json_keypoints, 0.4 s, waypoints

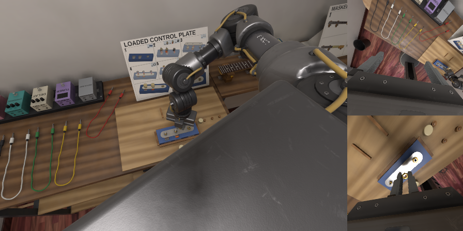R 348 -250 89, 0 0 -100, -79 -62 0, 14. L 577 261 499, 0 0 -100, 0 -100 0, 110. Head -36 60. Camera 105 -38 747, 40 -29 -87, -58 -81 0
{"right": {"points": [347.3, -249.7, 209.1, 361.1, -239.4, 89.1, 334.1, -260.5, 89.1]}, "left": {"points": [577.2, 261.3, 619.4, 577.2, 196.3, 499.4, 577.2, 326.3, 499.4]}, "head": [-0.621, 1.051]}

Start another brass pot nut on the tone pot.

{"right": {"points": [356.4, -231.2, 198.5, 364.9, -219.2, 78.5, 348.3, -243.6, 78.5]}, "left": {"points": [576.7, 261.3, 619.7, 576.7, 196.3, 499.7, 576.6, 326.3, 499.7]}}
